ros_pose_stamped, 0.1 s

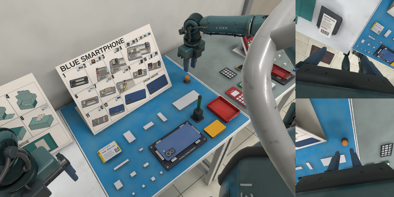R 506 -465 902, 0 0 -100, -25 -97 0, 32. L 419 236 1075, 0 0 -100, 0 -100 0, 110. Base. Camera 151 191 1525, 46 -48 -75, -77 -64 -7
right_pose: {position: {x: 0.5063, y: -0.4648, z: 0.9022}, orientation: {x: 0.992, y: -0.126, z: -0.002, w: 0.002}}
right_gripper: {position: 0.0317}
left_pose: {position: {x: 0.4189, y: 0.2360, z: 1.0748}, orientation: {x: 1.000, y: 0.000, z: 0.000, w: 0.000}}
left_gripper: {position: 0.1100}
base: {forward: 0.0000, left: 0.0000, turn_left: 0.000}

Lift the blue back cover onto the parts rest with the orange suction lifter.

right_pose: {position: {x: 0.5128, y: -0.4680, z: 0.8682}, orientation: {x: 0.992, y: -0.126, z: 0.001, w: 0.002}}
left_pose: {position: {x: 0.4189, y: 0.2360, z: 1.0747}, orientation: {x: 1.000, y: 0.000, z: 0.000, w: 0.000}}
base: {forward: -0.0001, left: -0.0001, turn_left: 0.000}
